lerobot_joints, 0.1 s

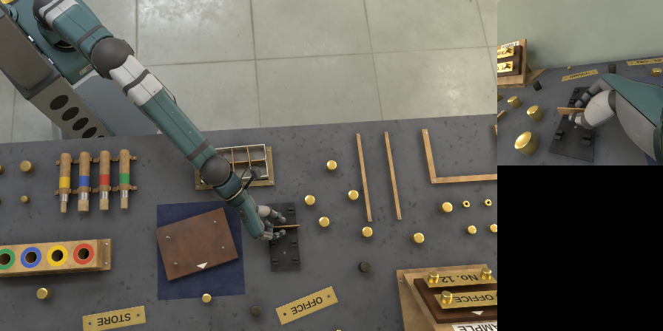R joints 88 60 52 7 66, 129 -857 34, 57 -56 -60, -70 -71 -1, 6, tips 15 32 124, 15 62 125, 6 43 74. Torso joints 477. Base. Camera -50 -915 1207, 19 19 -96, 74 -67 1
{"j1.pos": 87.8, "j2.pos": 59.9, "j3.pos": 52.3, "j4.pos": 6.7, "j5.pos": 66.0, "grip.pos": 6, "thumb_x.pos": 15.1, "thumb_y.pos": 31.8, "thumb_z.pos": 124.3, "index_x.pos": 15.3, "index_y.pos": 62.2, "index_z.pos": 125.4, "middle_x.pos": 6.2, "middle_y.pos": 43.4, "middle_z.pos": 74.1, "t1.pos": 477.2, "forward.pos": 0.0, "left.pos": 0.0, "turn_left.pos": 0.0}

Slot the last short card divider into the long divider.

{"j1.pos": 87.8, "j2.pos": 60.1, "j3.pos": 52.3, "j4.pos": 6.7, "j5.pos": 66.0, "grip.pos": 6, "thumb_x.pos": 14.9, "thumb_y.pos": 32.2, "thumb_z.pos": 124.0, "index_x.pos": 15.4, "index_y.pos": 61.7, "index_z.pos": 125.5, "middle_x.pos": 6.0, "middle_y.pos": 43.3, "middle_z.pos": 73.3, "t1.pos": 477.2, "forward.pos": 0.0, "left.pos": 0.0, "turn_left.pos": 0.0}
